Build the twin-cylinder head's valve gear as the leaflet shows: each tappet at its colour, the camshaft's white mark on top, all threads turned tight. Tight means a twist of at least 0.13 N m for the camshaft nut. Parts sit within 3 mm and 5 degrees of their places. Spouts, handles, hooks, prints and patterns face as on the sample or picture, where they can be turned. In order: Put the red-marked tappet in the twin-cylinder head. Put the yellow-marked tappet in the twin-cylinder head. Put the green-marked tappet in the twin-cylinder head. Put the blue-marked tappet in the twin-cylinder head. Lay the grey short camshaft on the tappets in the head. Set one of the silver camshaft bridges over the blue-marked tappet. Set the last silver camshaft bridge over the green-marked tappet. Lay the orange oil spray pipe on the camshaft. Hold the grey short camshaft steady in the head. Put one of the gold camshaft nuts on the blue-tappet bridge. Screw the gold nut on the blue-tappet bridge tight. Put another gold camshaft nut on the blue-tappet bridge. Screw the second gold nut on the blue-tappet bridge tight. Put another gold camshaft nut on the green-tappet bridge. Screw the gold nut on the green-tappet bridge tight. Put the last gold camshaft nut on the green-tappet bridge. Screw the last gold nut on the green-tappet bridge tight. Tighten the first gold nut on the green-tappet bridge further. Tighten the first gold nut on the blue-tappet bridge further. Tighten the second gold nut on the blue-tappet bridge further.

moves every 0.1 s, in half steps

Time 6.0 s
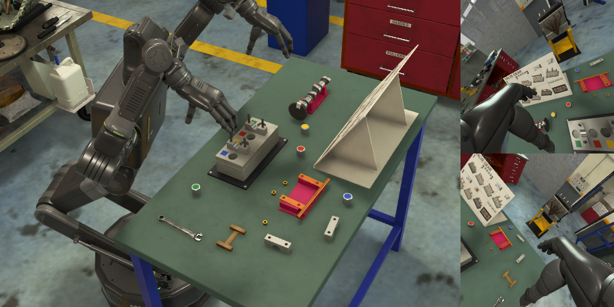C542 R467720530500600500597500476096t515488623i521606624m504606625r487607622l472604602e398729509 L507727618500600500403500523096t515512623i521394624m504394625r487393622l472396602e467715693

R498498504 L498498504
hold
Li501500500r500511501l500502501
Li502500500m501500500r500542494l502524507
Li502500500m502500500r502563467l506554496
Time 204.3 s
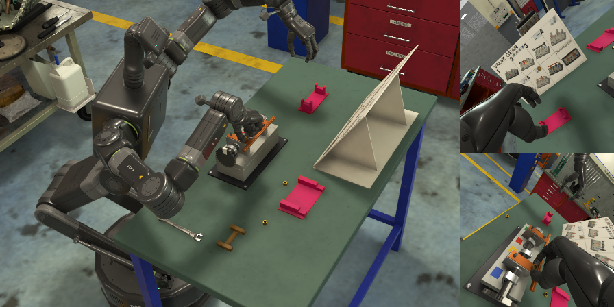C542 R485782587500600500561500579000t514536623i516558625m507544568r491540561l479540554e429759508 L536764669500600500418500558046t514484625i524424625m506423625r490460566l479461559e466744736

R496496500500608500500m500500497r500500497l500501498
R498498500500606500500
R498498500500608500500m500500497r499501498l500501498
R498496502498612500500e541430562
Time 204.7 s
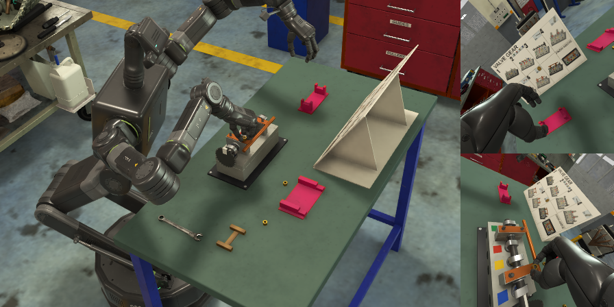C542 R485782587499600501599501513000t514536623i516558625m507544565r490541558l479541552e429748512 L536764669500600500418500558046t514484625i524424625m506423625r490460566l479461559e466744736

R498496502498616500500
R498496502498620500500t503511497m500501499r500501499l500501499e544418592
R498498502498620500500e520390614
R498496500496620500500e505388623
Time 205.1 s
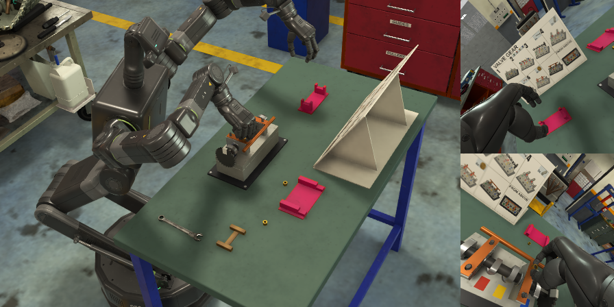C542 R485782587500600501575501434000t514536624i516558625m507544563r490542557l478542551e436730530 L536764669500600500418500558046t514484625i524424625m506423625r490460566l479461559e466744736

R496496500498620500500t504512496r500501499e505414623
R498496500498620500500
R498496500498620502500e524476594
R498496500500620502500e521486582
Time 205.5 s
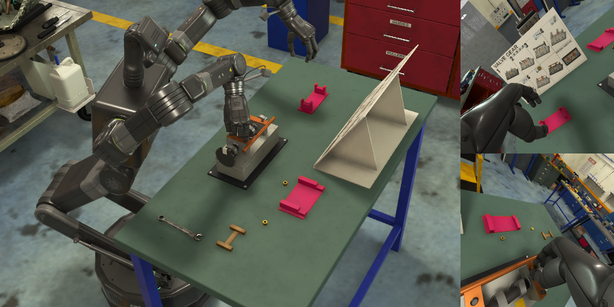C542 R485782587500600500498500400001t515536624i516558625m507545563r490542556l478542551e439718552 L536764669500600500418500558046t514484625i524424625m506423625r490460566l479461559e466744736

R498496500500618500500
R498496500500606500500e517502554
R498496498500588502500e491476578
R498496500500556500500e484472571
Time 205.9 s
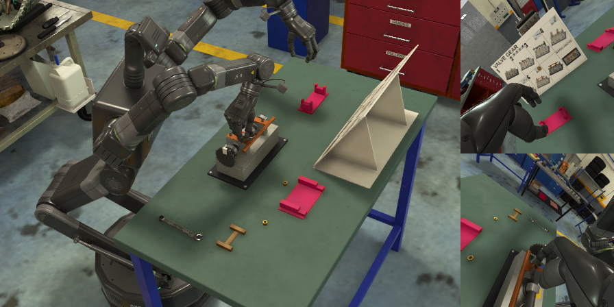C542 R485782587500600499430500429001t515535624i516558625m507545563r490542556l478542551e440715565 L536764669500600500418500558046t514484625i524424625m506423625r490460566l479461559e466744736

R498494500
hold
hold
R498496498502486500500t503510497i501491497
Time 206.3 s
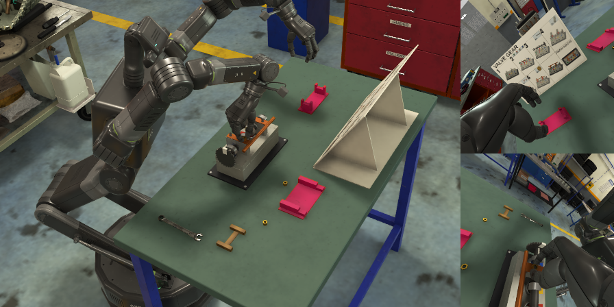C542 R485782587500600499423500436001t515536624i516558625m507545563r490542556l478542551e439714569 L536764669500600500418500558046t514484625i524424625m506423625r490460566l479461559e466744736

R498494500500468500500t501504499i500496499e501504484
R498494498500436500500t500499500i500501500
R498496498500410500500
R496498500500394500500t499498500i500501500e478490454
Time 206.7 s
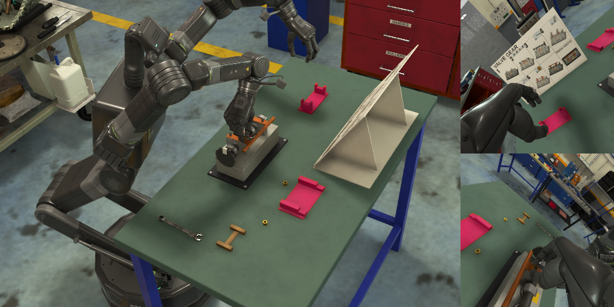C542 R485782587500600500457500410003t515534624i516560625m507545563r490542556l478542551e437712564 L536764669500600500418500558046t514484625i524424625m506423625r490460566l479461559e466744736

R496498500500386500500t500498500i500502500
R496498498500384502500e482514412
R498498498500384500500
R500500498502384500500t500498500i500501500m500498503r500498503l500499501
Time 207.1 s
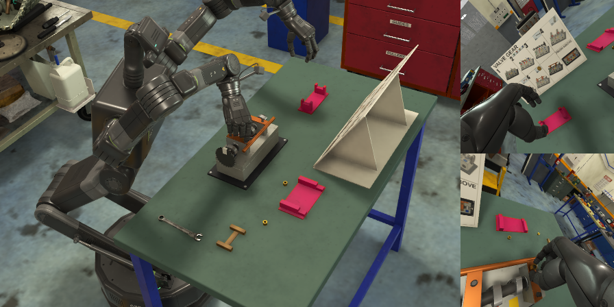C542 R485782587500600500539500408006t515532624i516561625m507545563r490542556l478542551e432714547 L536764669500600500418500558046t514484625i524424625m506423625r490460566l479461559e466744736

R498496498500384500500t500498500i499502500m500499507r500498506l501498505
R496498498500384500500t500498500r500499505l500498504
R498498498500384500500i499502500m499500504r500500503l501498506e461562392
R498500498502386500500m499500502r500500502l500499504
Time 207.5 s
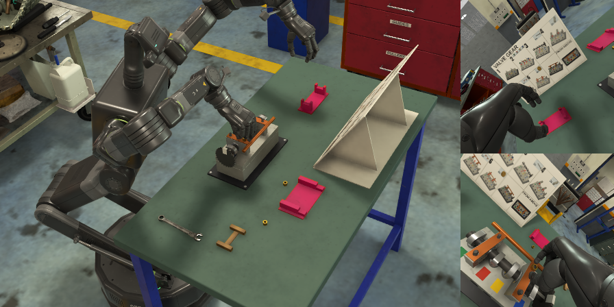C542 R485781587500600500595500469008t515530624i515564625m507543570r490541561l478540555e425724525 L536764669500600500418500558046t514484625i524424625m506423625r490460566l479461559e466744736

R498500498502388500500m500500502r500500502l501500504e467576415
R498500498502392500500m500500502r500500502l500500502
R500498500502396500500m500500502r500500502e503590448
R500498500500396500500m500500502r500500502e534616461
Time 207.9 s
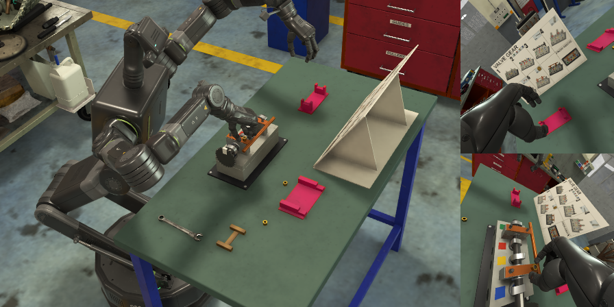C542 R485781587500600500589500546009t515530624i515565625m506543572r490541564l479539559e421741510 L536764669500600500418500558046t514484625i524424625m506423625r490460566l479461559e466744736

R500500500500396500500m500500502r500500502e558628483
R500500498500392500500m500501502e568610508
R498500500500386502500
R498496502502390500500
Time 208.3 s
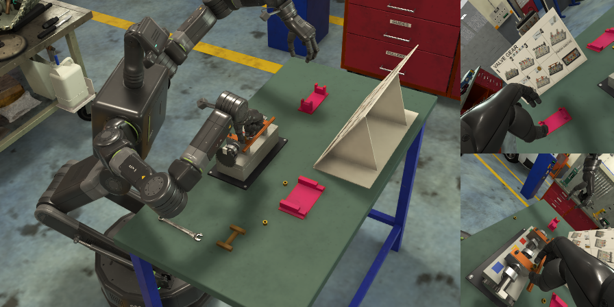C542 R485782587499600499530501595009t515530624i515565625m507543574r490540566l478539559e434762510 L536764669500600500418500558046t514484625i524424625m506423625r490460566l479461559e466744736

R498498502502406500500
R498498502500432500500
R498498500500464500500
hold
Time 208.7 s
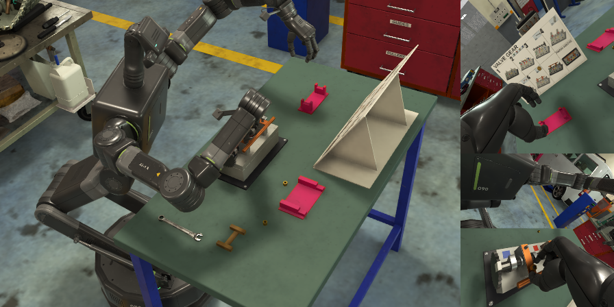C542 R486781588499600500480500598009t515530624i515565625m507544574r490540566l478539559e443766518 L536764669500600500418500558046t514484625i524424625m506423625r490460566l479461559e466744736

hold
hold
hold
R498500500500502500500t500501500i500499500
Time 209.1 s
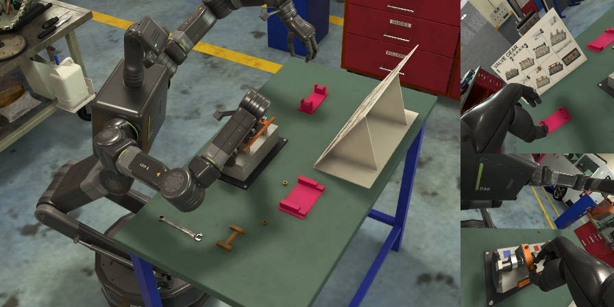C542 R485781587499600500479500598009t515530624i515565625m507544574r490540566l478539559e443766518 L536764669500600500418500558046t514484625i524424625m506423625r490460566l479461559e466744736

R498500500500504498500t500504500i500496500
R496500500500508498500
R496498500500512500500i500496500
R498498498500520500500t501500500i500499500
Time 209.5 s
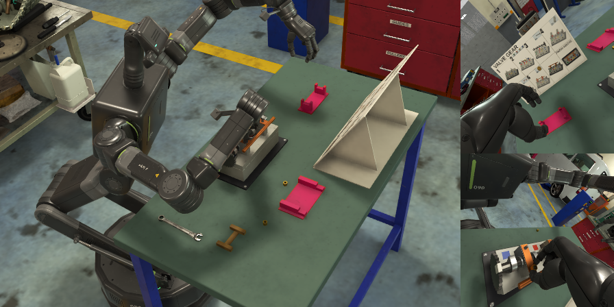C542 R485782587499600500486500599004t515533624i516560625m507544574r490540566l478539559e442766517 L536764669500600500418500558046t514484625i524424625m506423625r490460566l479461559e466744736

R498498498500532500500t501505499i501495499m500500499r500500499l500500499e479492482
R498498500500554500500t501511497i502490497m500500497r500500497l501500497
R496496498500574500500t501514496i502487496
R496496498500590498500m500500497r500500497l501501497e447472465
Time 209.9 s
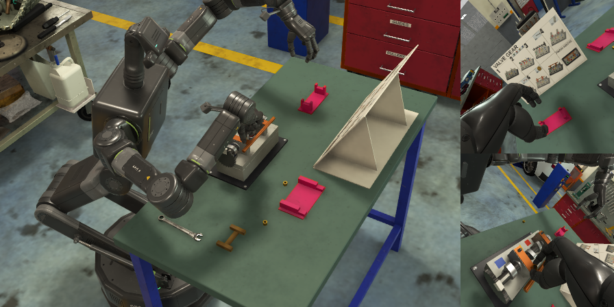C542 R485782587499600500529500596001t515535624i516558625m507544572r490540563l479539557e435764511 L536764669500600500418500558046t514484625i524424625m506423625r490460566l479461559e466744736

R496498498500602498500t502511497i502490497m500500497r500500497l501501497
R496498500500606500500t502512496i502488496m500500497
R498498500500608500500i502487495m500500497r500500497l500500498
R498498500500608500500t502513496m500500497l500500498
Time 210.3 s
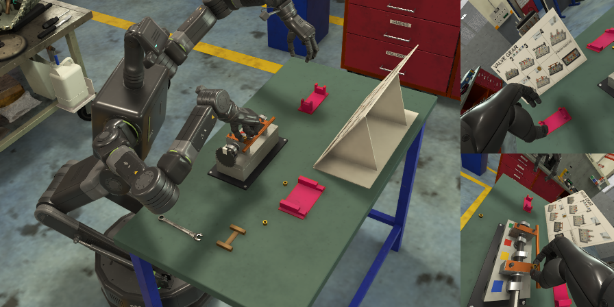C542 R485782587500600500588500548000t515536624i516558625m507544568r490540560l479540554e428755508 L536764669500600500418500558046t514484625i524424625m506423625r490460566l479461559e466744736

R498496502500608500500t502512496m500500497r500501497l500500498e515436531
R496496502500610500500
R496496500498614500500t502513496m500500497l500501499
R498498500498618500500r499501498l500501499e551428587
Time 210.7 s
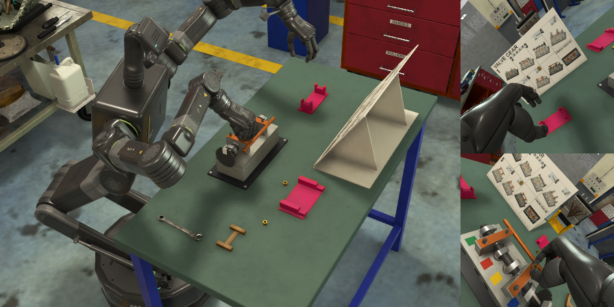C542 R485782587500600501595501470000t515536624i516558625m507544565r491541557l479540552e433742517 L536764669500600500418500558046t514484625i524424625m506423625r490460566l479461559e466744736

R498498502498620500500e531402605
R496498502498620500500i502488496m500501498r499501499l500501499e510386619
R498498500498620500500e501398627
R498496500500620500500e514438614
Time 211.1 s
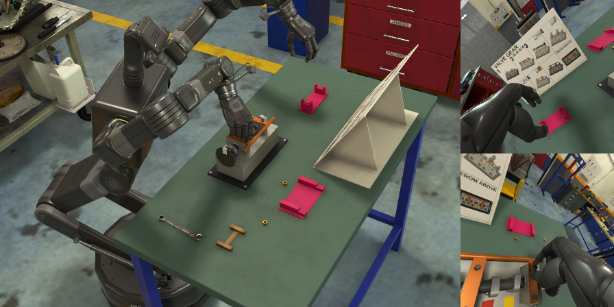C542 R485782587501600500539500408001t514536624i516558625m507545562r490542556l478542551e436721541 L536764669500600500418500558046t514484625i524424625m506423625r490460566l479461559e466744736

R498496500500620500500e526476593
R498498498500620502500t503509497i501491497r500501499e523486586
R498498500500618502500i501492497
R498496500500610500500i501493498e522506548
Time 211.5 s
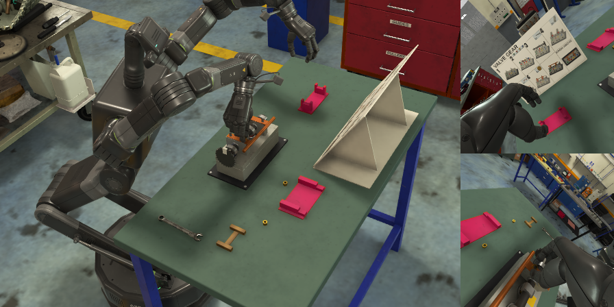C542 R485782588500600500455500411001t515536624i516559625m507545562r490543556l478542551e441717558 L536764669500600500418500558046t514484625i524424625m506423625r490460566l479461559e466744736

R496498500500596500500t503510497i501491497e500484564
R496496500500568500500t504511496i502489496e483470575
R498496500502534500500
hold
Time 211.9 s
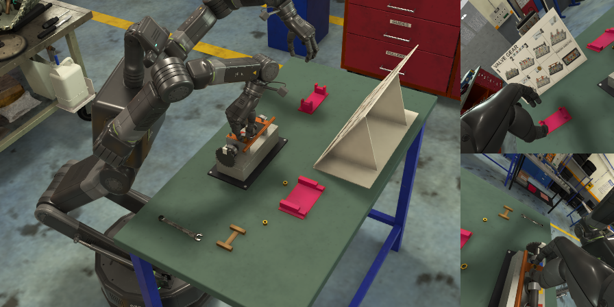C542 R485782588500600499423500436001t517536624i516558625m507545562r490543555l478542551e439714569 L536764670500600500418500558046t514484625i524424625m506423625r490460566l479461559e466744736

Rt501508498i501492498
R498496498500500500500t501507498i501493498
Rt501509497i501492497
Rt502510497i501491497
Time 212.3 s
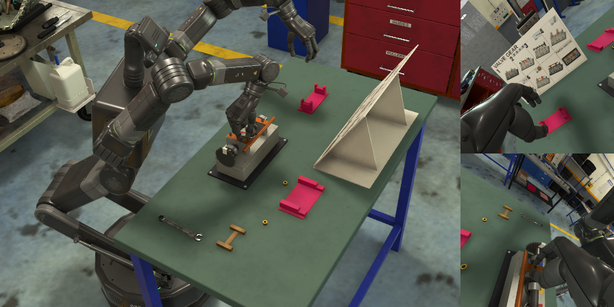C542 R485782588500600499423499436001t516535624i516558625m507545562r490543555l478542551e439714569 L536764669500600500418500558046t514484625i524424625m506423625r490460566l479461559e466744736

R498496498500494500500t501506498i501495498
R498496498500480500500t500501500i500499500
R498496498502456500500t500499500i500501500e496498482
R496496498502426500500t500498500i500501500
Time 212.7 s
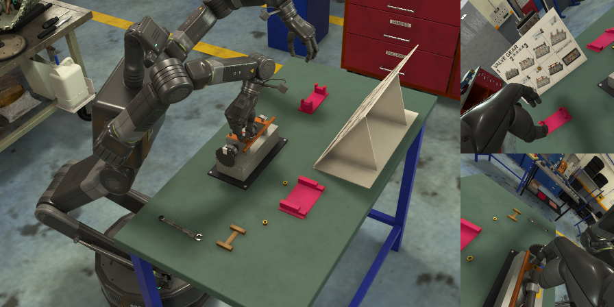C542 R485782587500600500439500421003t516534624i516560625m507545562r490543555l478542551e439713568 L536764669500600500418500558046t514484625i524424625m506423625r490460566l479461559e466744736

R496498498502402500500t500497500i500502500e479490460
R496498500500388500500t500497500i500503500e477496442
R498498500500384498500t500497500
R498498498500384498500m500500502r500499502l500499501e480516408
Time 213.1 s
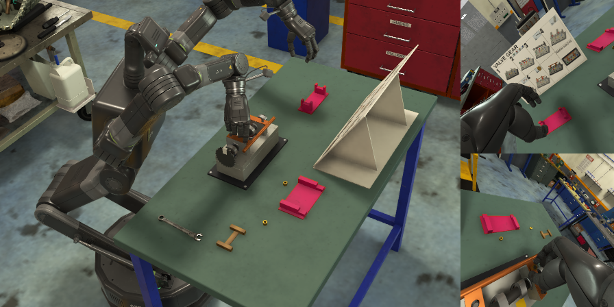C542 R485782588500600500517500401008t516531624i516563625m507545562r490543556l478542551e434712556 L536764669500600500418500558046t514484625i524424625m506423625r490460566l479461559e466744736

R498498498500382500500i499501500m500497504r500498506l501497503
R498500496500384500500t499500500m500500506r500499504l501498505
R498498498500384500500t499500500m500498506r500497504
R498498500502384500500m499500507r500499505l500500502e459552394
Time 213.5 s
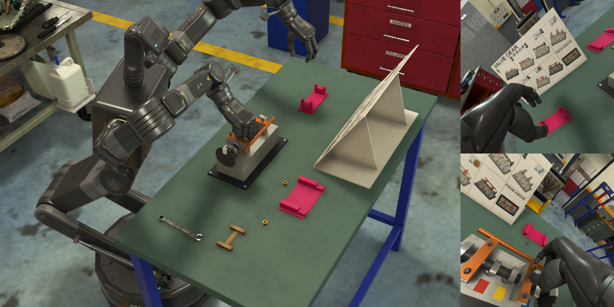C542 R485782587500600500585500448008t515530624i515563625m507543569r490540561l479539555e428719534 L536764669500600500418500558046t514484625i524424625m506423625r490460566l479461559e466744736

R498498500502384500500l500501503
R496498498500386500500m500501504l500500503
R498500498500390500500r500500502e473576423
R500500498502394500500r500500501
